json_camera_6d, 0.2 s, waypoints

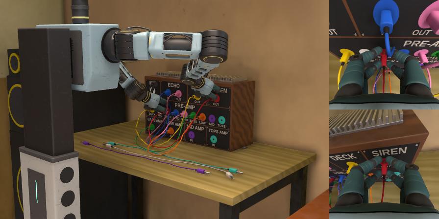R 208 -66 1831, 50 33 80, 76 29 -59, 6, tips 19 -11 131, 19 11 131, -19 12 131, -19 -12 131. L -5 -8 2035, 58 35 73, 75 12 -65, 6, tips 19 11 131, 19 -11 131, -19 -12 131, -19 12 131. Base. Camera 511, 0 -98 -18
{"right": {"position": [0.208, -0.066, 1.831], "rotation": [0.422, -0.901, 0.101, 0.755, 0.287, -0.589], "gripper": 0.006, "thumb": [0.019, -0.011, 0.131], "index": [0.019, 0.011, 0.131], "middle": [-0.019, 0.012, 0.131], "ring": [-0.019, -0.012, 0.131]}, "left": {"position": [-0.005, -0.008, 2.035], "rotation": [0.316, -0.930, 0.191, 0.748, 0.120, -0.653], "gripper": 0.006, "thumb": [0.019, 0.011, 0.131], "index": [0.019, -0.011, 0.131], "middle": [-0.019, -0.012, 0.131], "ring": [-0.019, 0.012, 0.131]}, "base": [0.000, 0.000, 0.000]}

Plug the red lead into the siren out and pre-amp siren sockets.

{"right": {"position": [0.210, -0.066, 1.833], "rotation": [0.418, -0.903, 0.098, 0.753, 0.285, -0.593], "gripper": 0.001, "thumb": [0.019, -0.012, 0.131], "index": [0.019, 0.012, 0.131], "middle": [-0.019, 0.013, 0.131], "ring": [-0.019, -0.013, 0.131]}, "left": {"position": [-0.003, -0.008, 2.037], "rotation": [0.312, -0.931, 0.187, 0.748, 0.119, -0.652], "gripper": 0.001, "thumb": [0.019, 0.012, 0.131], "index": [0.019, -0.012, 0.131], "middle": [-0.019, -0.013, 0.130], "ring": [-0.019, 0.013, 0.131]}, "base": [0.000, 0.000, 0.000]}
